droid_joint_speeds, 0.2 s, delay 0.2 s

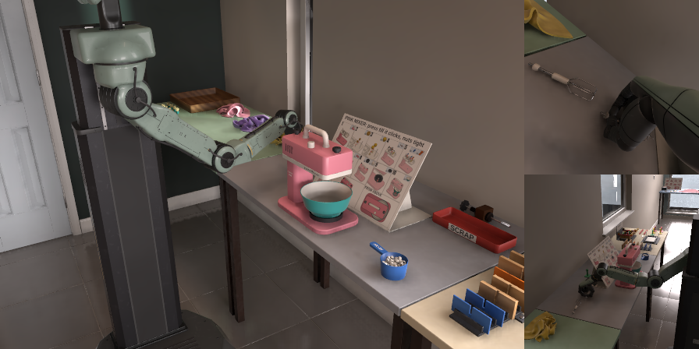R joints -104 43 63 -9 -70 14, -96 749 812, 0 0 -100, 0 100 0, 0, tips 22 45 128, 25 63 131, 8 53 78, -14 49 71. Torso joints 534. Base. Camera 1423 -300 1549, -81 44 -39, 49 87 -3

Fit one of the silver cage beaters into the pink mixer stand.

[-0.01, 0.12, 0.39, -0.01, -0.53, -0.03, 1.00, 0.000, 0.000, 0.000, 0.000, 0.000, 0.000, 0.000, -0.004, 0.012, 0.000, 0.002, 0.008, 0.000, 0.000, 0.000, 0.00]
